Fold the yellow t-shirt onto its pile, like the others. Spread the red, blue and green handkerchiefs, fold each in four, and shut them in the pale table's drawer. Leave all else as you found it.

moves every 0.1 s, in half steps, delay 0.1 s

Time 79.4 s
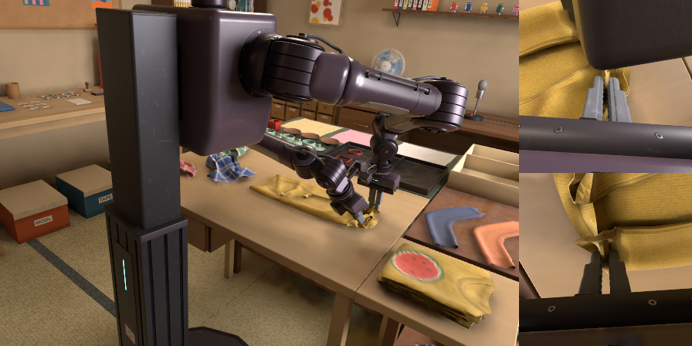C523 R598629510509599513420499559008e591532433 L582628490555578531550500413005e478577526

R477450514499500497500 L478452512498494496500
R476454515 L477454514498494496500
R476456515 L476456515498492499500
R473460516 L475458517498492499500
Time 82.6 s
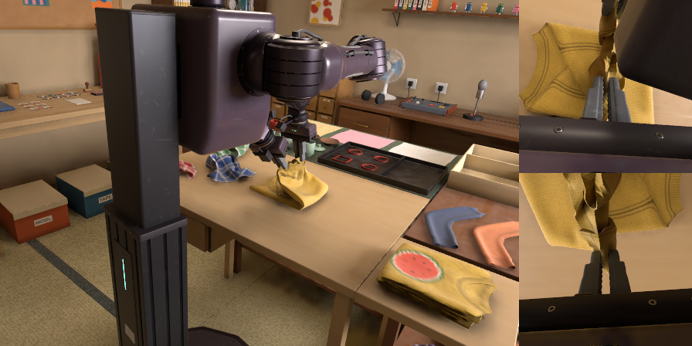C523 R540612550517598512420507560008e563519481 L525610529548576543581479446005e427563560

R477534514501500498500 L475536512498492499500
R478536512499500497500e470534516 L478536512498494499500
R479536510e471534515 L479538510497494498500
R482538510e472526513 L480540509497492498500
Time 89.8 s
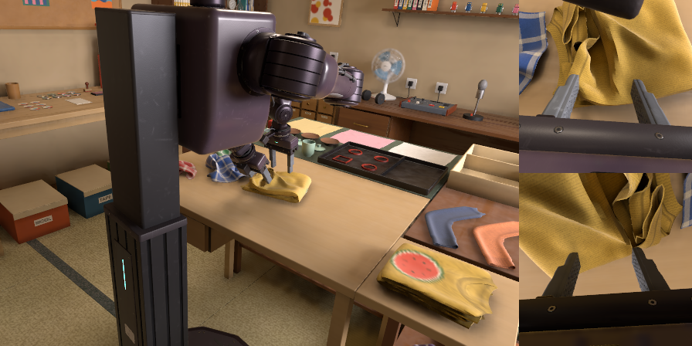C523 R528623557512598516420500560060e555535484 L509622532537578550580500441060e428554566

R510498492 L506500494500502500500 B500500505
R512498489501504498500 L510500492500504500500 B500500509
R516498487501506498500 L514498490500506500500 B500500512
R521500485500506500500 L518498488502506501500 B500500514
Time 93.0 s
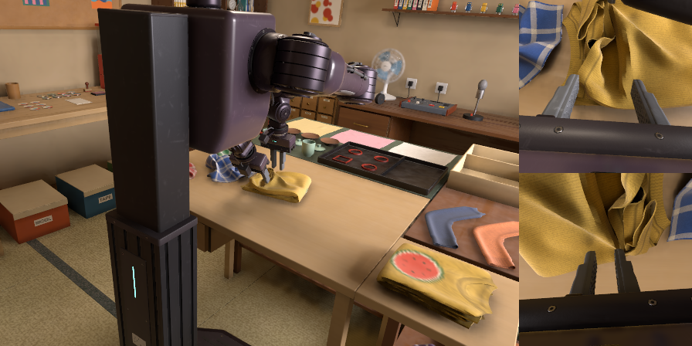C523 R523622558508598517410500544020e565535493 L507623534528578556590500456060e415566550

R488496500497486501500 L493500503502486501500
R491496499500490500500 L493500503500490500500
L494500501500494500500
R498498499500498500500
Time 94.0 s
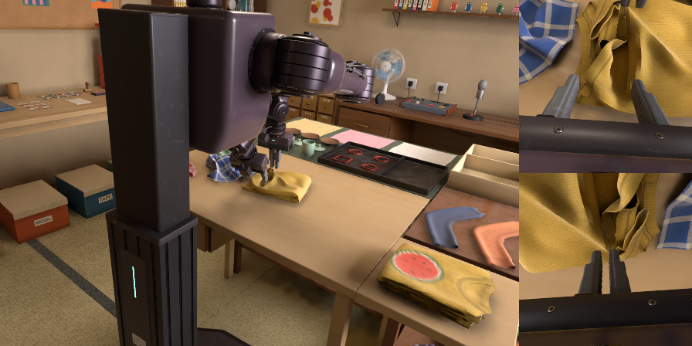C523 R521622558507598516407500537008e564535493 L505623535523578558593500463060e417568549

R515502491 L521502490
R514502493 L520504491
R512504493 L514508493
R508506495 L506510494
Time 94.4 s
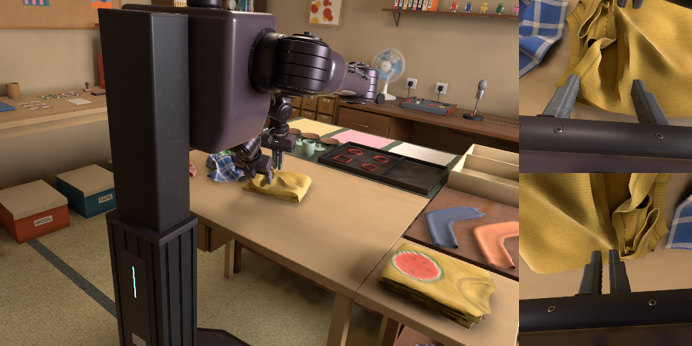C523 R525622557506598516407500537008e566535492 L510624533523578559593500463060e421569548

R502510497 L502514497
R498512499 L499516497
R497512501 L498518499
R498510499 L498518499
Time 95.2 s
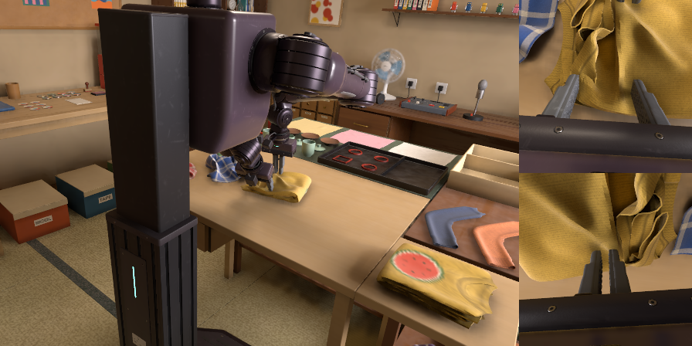C523 R525626557507598516407500537008e566537492 L510630533523578559593500463061e423569549

L499500497500500500509
L501498498
hold
hold
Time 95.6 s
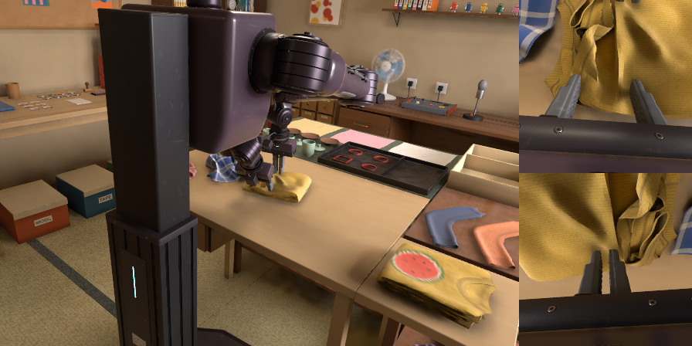C523 R525626557507598516407500537008e566537492 L510629533523578559593500463057e423569549

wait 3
L498500499
L498502499
L499504497
L499504497
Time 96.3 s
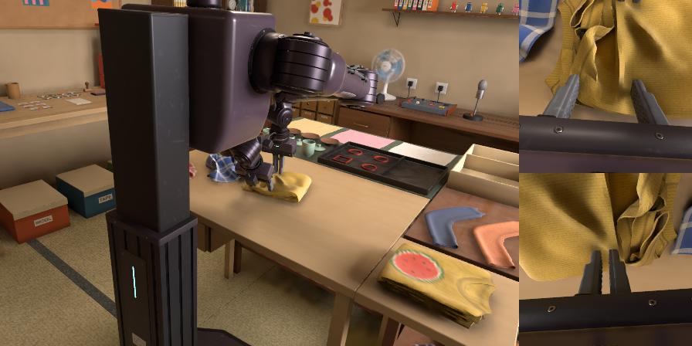C523 R525626557507598516407500537008e566537492 L510630533523578559593500463060e423569549

hold
L501502498
hold
L498502499
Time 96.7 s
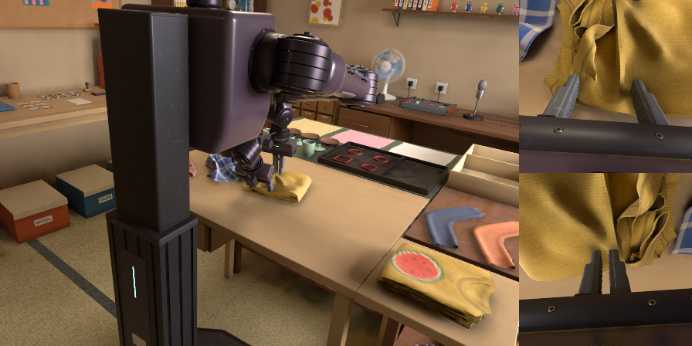C523 R525626557507598516407500537008e566537492 L510630533523578559593500463059e423569549

L498502499
hold
L499504497
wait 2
R496498499 L498502499
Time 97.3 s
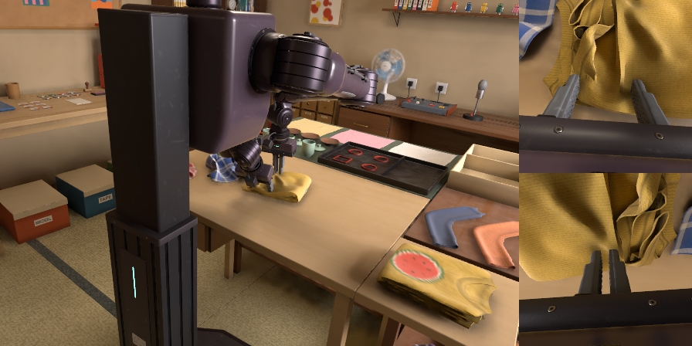C523 R525626557507598516407500537008e566537492 L510631533524577559593499463059e424569549

R492500502
R488500504 L498504499
R488500504
R488500504
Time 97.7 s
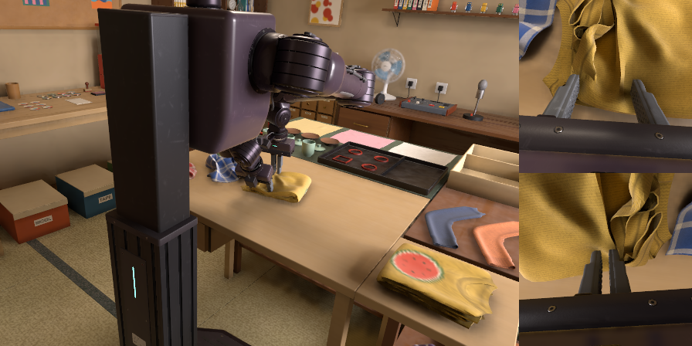C523 R523626558507598516407500537008e564537493 L510631533524577559593499463059e423569549

R487502506502502501497
R485502505
R483502504
R482502505 L498504499
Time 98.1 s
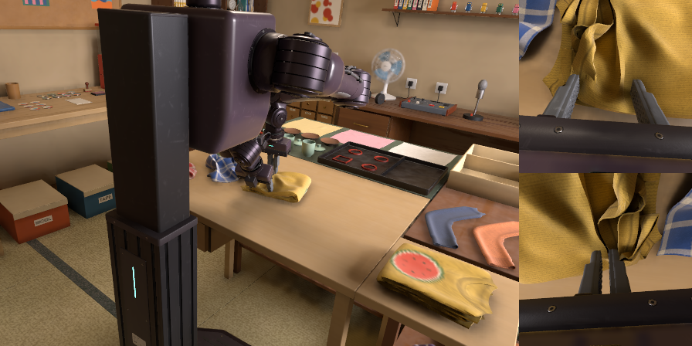C523 R519627559506598517407499537000e561538494 L510631533524577559593499463059e424569549

R482504505500500500509e479498515
R482504505
R484502506
R482504505 L499506497
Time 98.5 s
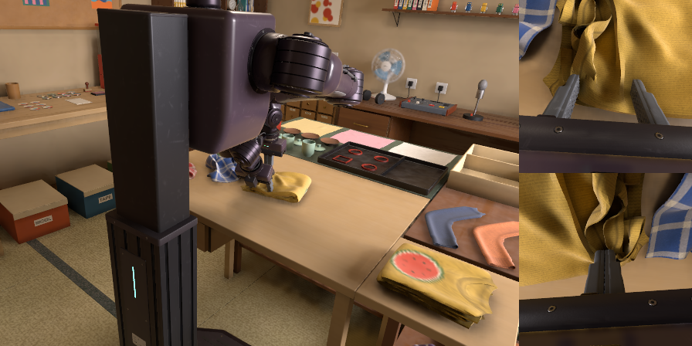C523 R515628561506598517407500537008e557538497 L510631533524577559593499463059e424569549

R481504507
R478502507500500500497 L498504499
R477502506
R480502506
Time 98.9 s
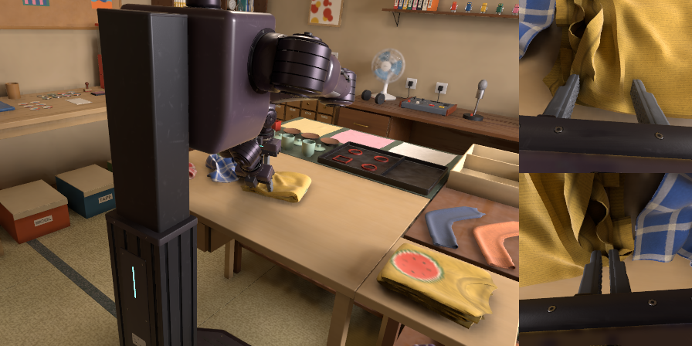C523 R511629563506598516407500537008e553539499 L510631533524577559593499463059e424569549

R487500506500500500509
R493492503
R500484500
R504478498
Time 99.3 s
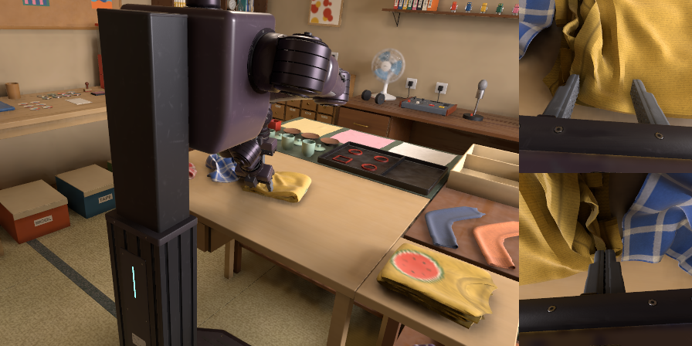C523 R509628564506598516407500537007e551538500 L510631533524577559593499463059e424569549

R504476498500500500523 L499506497
R504482498
R505488496500500500539
R509492494
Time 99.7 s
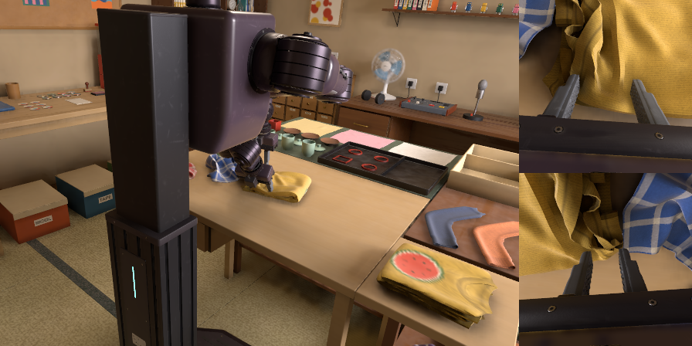C523 R510624564506599516407500537044e552537500 L510631533524577559593499463059e424569549

R513494494
R514496493
R515496491
R517496492
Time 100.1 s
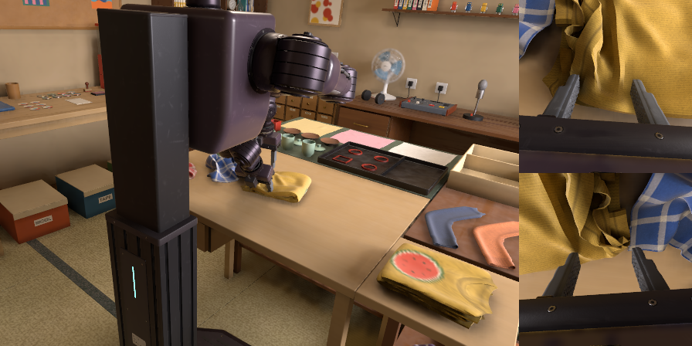C523 R513623563506598516407500537060e555536498 L510631533524577559593499463059e424569549

R517496492
R518498490
R517500492 L498504499
R510500495
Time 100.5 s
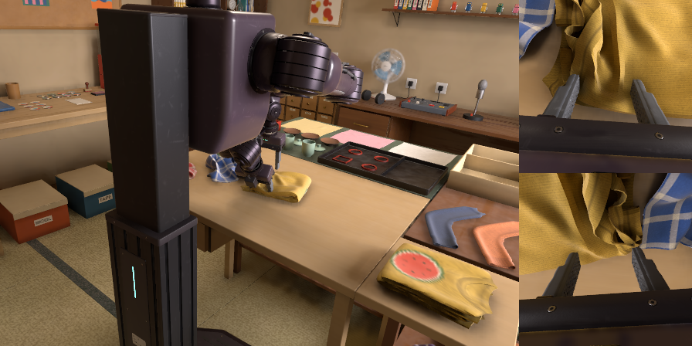C523 R516623562506598516407500537060e558536497 L510631533524577559593499463059e424569549

hold
hold
R506502494e503494499
R513506492500498500500
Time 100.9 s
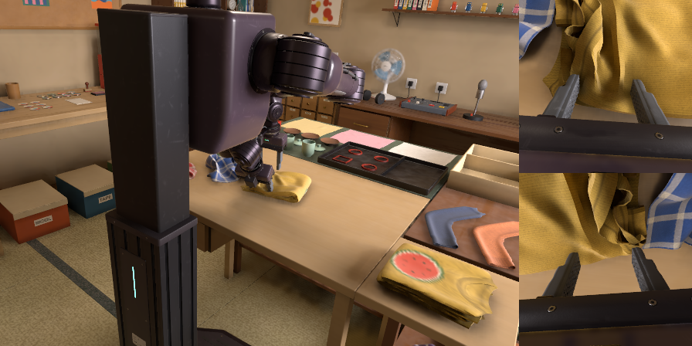C523 R517623561506599516407500537060e559536496 L510631533524577559593499463059e424569549

R514512493
R512516493
R507518497
R501518498 L498506499
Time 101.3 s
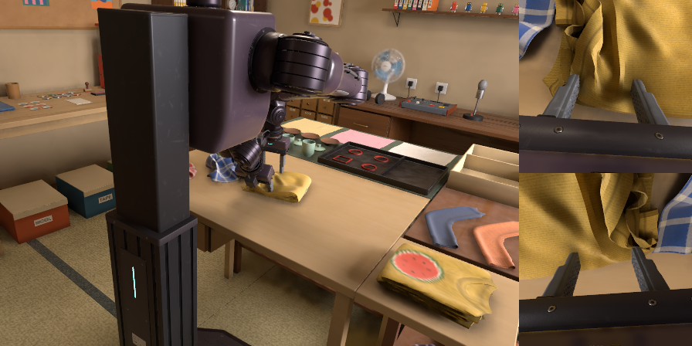C523 R520627560506599516407500537060e560537495 L510631533524577559593499463059e424569549

R498518499
R499516497
R499510497 L499504497
hold
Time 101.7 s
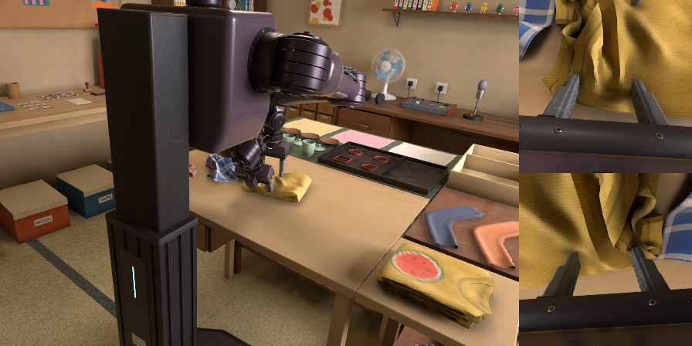C523 R519630560506599516407500537060e560539495 L510631533524577559593499463059e424569549

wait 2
R501500498
R501502498 L498506499
R499504497
R499504497
hold
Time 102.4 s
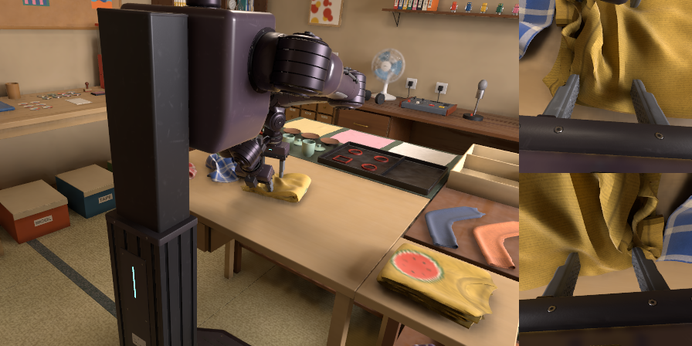C523 R519631560506599516407500537060e559539495 L510631533524577559593499463059e424569549

R501504496
R501504496 L498508499
R499504497
R499504497 L498506499
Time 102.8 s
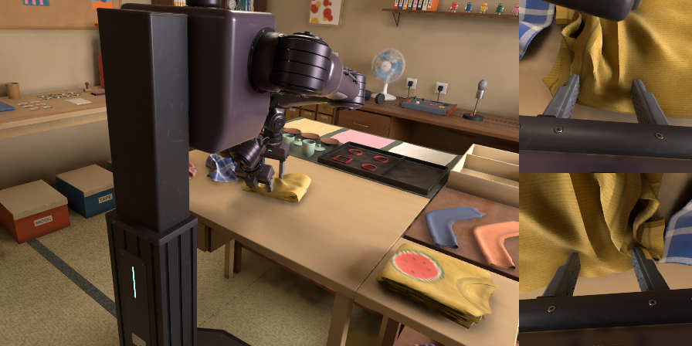C523 R519631560506598516407500537060e560540495 L510631533524577559593499463059e424569549

R499506497
hold
R501504496
R501506496500500500494 L498506499499500502494
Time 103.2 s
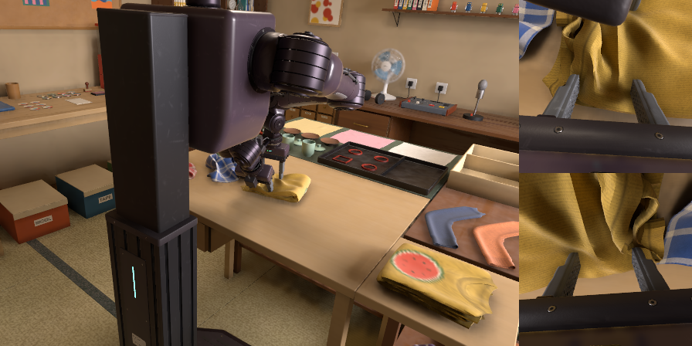C523 R519632560506598516407500537060e559540495 L510631533524577559593499463059e424569549

hold
hold
R499506494
L498506499
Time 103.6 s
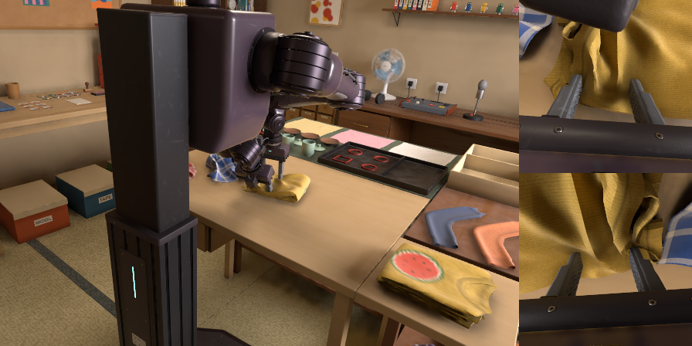C523 R519632560507598517407500537054e559540495 L510631533524578558593499463054e423569549

L498508499
R499508497499500502495 L498508499502500501496
L498506499
R501506496
hold
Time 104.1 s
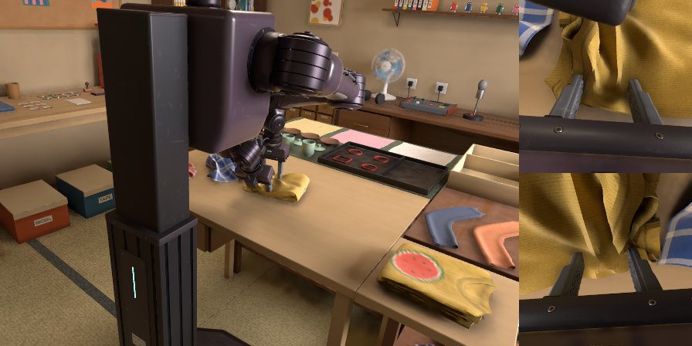C523 R519632560506598516407500537050e560540495 L511631533524577559593499463051e424568549

R499508497500500500495 L497506501499502502494
hold
L497508498501500503500
hold
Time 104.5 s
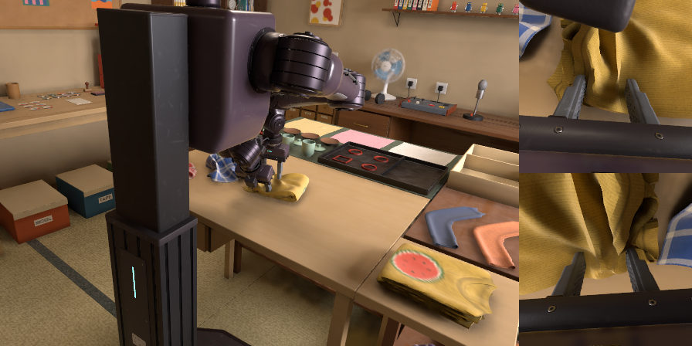C523 R519632560506598517407500537046e559540495 L511631533525577559593499463045e424568550

R499506497500500500494 L497506501501500503495
hold
R498508496499500502495 L496506499499500502494
hold
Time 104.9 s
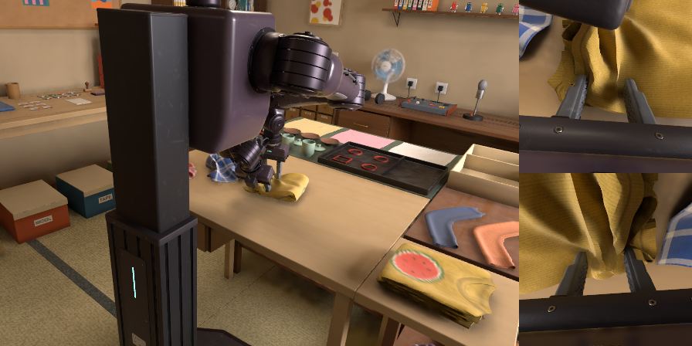C523 R519632560506598517407500537038e559540495 L511631533524577559593499463037e424568550

R501508496 L498506499
hold
R501506496500500500493 L498506499501500503495
L498508499
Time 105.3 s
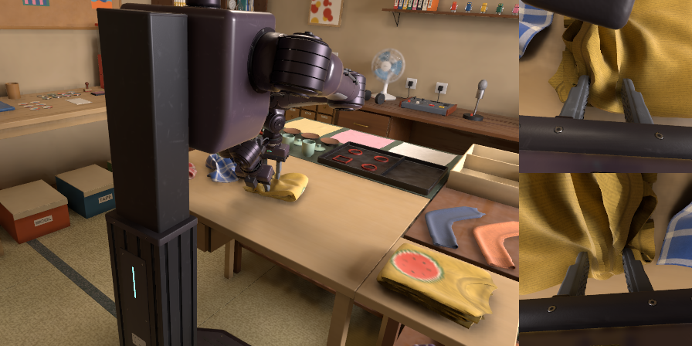C523 R519632560506598517407500537033e560540495 L510631533524577559593499463033e424568549

R501508496500500500495 L497508498499500502494
L497506498
R501508496498500499493 L497506498499500502495
L498508499
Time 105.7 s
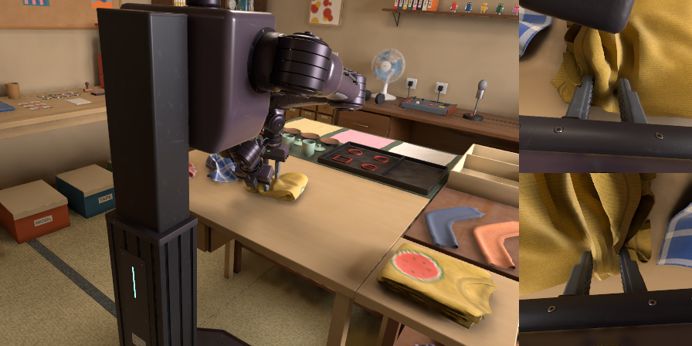C523 R519632560506598517407500536025e559540495 L510631533524577559593499463025e424568549

R501508496500500500493 L498508499499500502493
hold
R501508496499500502490 L497508498501500503490
R501508496497500501490 L497506498501500503490
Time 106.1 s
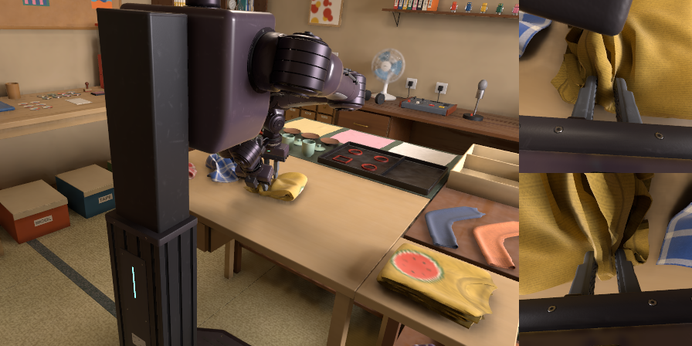C523 R519632560506598517407500536016e560540495 L510631533524577559593499463014e424568549

R501508496498500499492 L497508498499502502493
R499508497500500500492 L497508498499502502493
R499508497500500500493 L497506498499500502495
R501508496500500500493 L497508498499500502495
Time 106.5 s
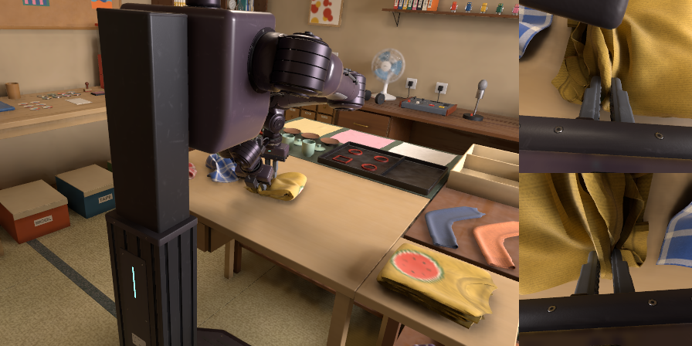C523 R519632560506598516407500536012e559540495 L511631533524577559593499463009e424568549

R501508496500500500494 L497508498499500502495
R499508497500500500494
R499508497499500502494
hold
hold
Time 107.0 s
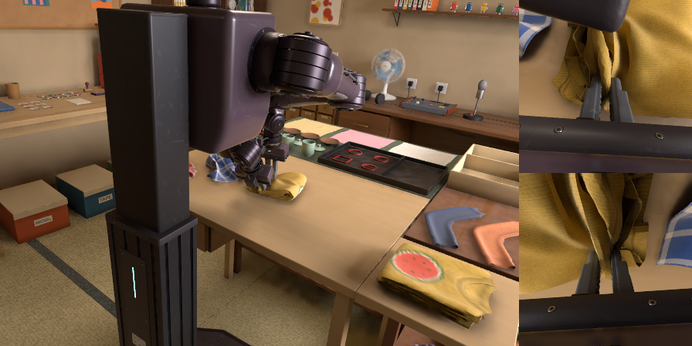C523 R519632560506598517407499536012e560540495 L511631533524577559593499463009e424568549

hold
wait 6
R502496497 L499496497
R505486496501500498500 L501484496
R506480494 L503478495499500502500
